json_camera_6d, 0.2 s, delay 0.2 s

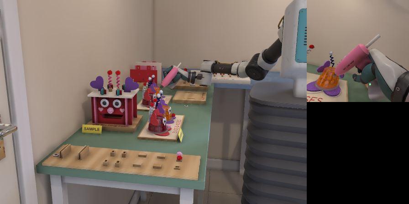R 46 -119 1721, -88 47 6, -47 -88 5, 0, tips 11 21 124, 19 32 88, 5 32 88, -8 25 74, -18 26 83. Base. Camera 434, 0 -96 -27
{"arm": {"position": [0.046, -0.119, 1.721], "rotation": [-0.073, -0.019, -0.997, -0.471, -0.881, 0.051], "gripper": 0.000, "thumb": [0.011, 0.021, 0.124], "index": [0.019, 0.032, 0.088], "middle": [0.005, 0.032, 0.088], "ring": [-0.008, 0.025, 0.074], "little": [-0.018, 0.026, 0.083]}, "base": [0.000, 0.000, 0.000]}

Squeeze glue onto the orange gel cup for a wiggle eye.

{"arm": {"position": [0.045, -0.127, 1.720], "rotation": [-0.075, -0.017, -0.997, -0.474, -0.879, 0.050], "gripper": 0.000, "thumb": [0.012, 0.024, 0.124], "index": [0.019, 0.030, 0.084], "middle": [0.005, 0.028, 0.079], "ring": [-0.009, 0.027, 0.069], "little": [-0.015, 0.025, 0.082]}, "base": [0.000, 0.000, 0.000]}
